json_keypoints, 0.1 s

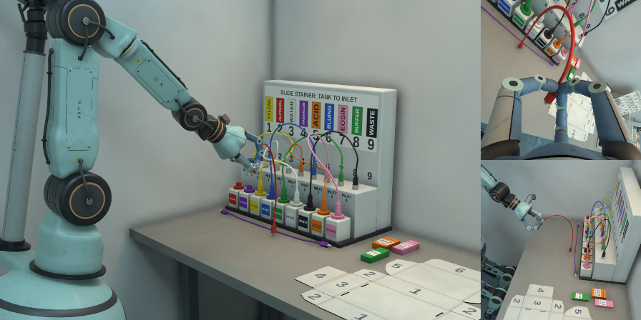R 458 -50 269, 80 -12 -58, 9 -95 31, 2, tips 0 -13 131, 2 2 133, -8 6 132. Base. Camera -595 -1218 610, 63 75 -21, 76 -65 0
{"arm": {"points": [361.5, -35.6, 339.1, 457.0, -39.5, 265.6, 458.9, -60.0, 272.3], "thumb": [0.0, -13.5, 131.4], "index": [2.1, 2.3, 132.9], "middle": [-7.7, 6.2, 131.6]}, "base": [0.0, 0.0, 0.000]}

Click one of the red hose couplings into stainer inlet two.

{"arm": {"points": [387.9, 3.5, 329.1, 486.8, 9.3, 260.4, 489.6, -13.1, 266.5], "thumb": [0.0, -0.4, 122.8], "index": [-16.9, -9.7, 113.3], "middle": [8.2, -4.8, 116.6]}}
